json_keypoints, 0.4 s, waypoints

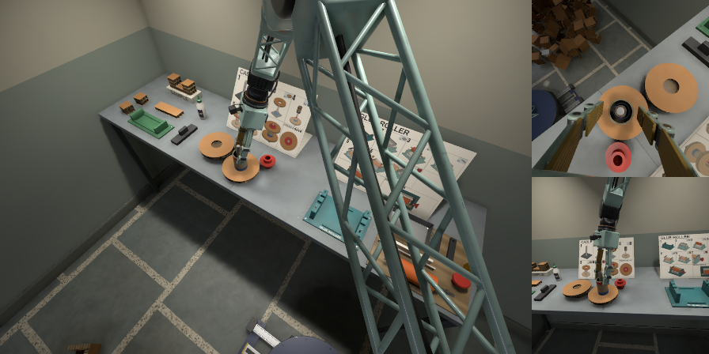R 553 716 124, -26 17 -95, 73 68 -7, 84. Base. Camera 42 251 864, 50 33 -80, 55 -84 0
{"arm": {"points": [584.5, 695.3, 238.5, 515.8, 680.5, 128.3, 591.0, 751.5, 120.6]}, "base": [0.0, 0.0, 0.000]}

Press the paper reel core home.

{"arm": {"points": [551.6, 719.2, 269.1, 510.9, 686.6, 149.2, 589.9, 753.8, 149.0]}, "base": [0.0, -0.2, 0.000]}
